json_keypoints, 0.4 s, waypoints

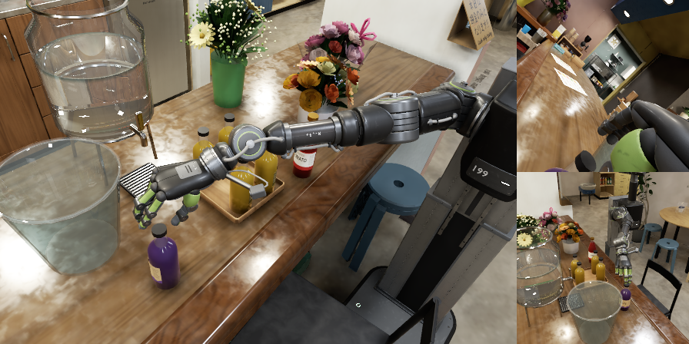R 742 -414 194, 41 -16 -90, 84 -32 44, 50, tips 16 17 113, 25 83 113, 6 83 114, -12 46 63, -26 44 58. Camera 986 -6 744, -58 -46 -68, -67 74 7
{"arm": {"points": [692.7, -394.8, 302.2, 712.9, -402.7, 179.1, 771.3, -425.0, 209.8], "thumb": [15.8, 17.0, 112.8], "index": [25.4, 82.9, 113.5], "middle": [6.4, 82.9, 113.9], "ring": [-12.1, 45.8, 63.1], "little": [-25.9, 43.9, 57.8]}}

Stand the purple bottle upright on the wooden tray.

{"arm": {"points": [697.5, -395.0, 257.8, 717.5, -402.7, 134.7, 776.1, -425.0, 165.4], "thumb": [15.8, 16.9, 112.8], "index": [25.4, 83.0, 113.4], "middle": [6.4, 83.1, 113.9], "ring": [-12.1, 45.8, 63.2], "little": [-25.9, 43.9, 57.6]}}
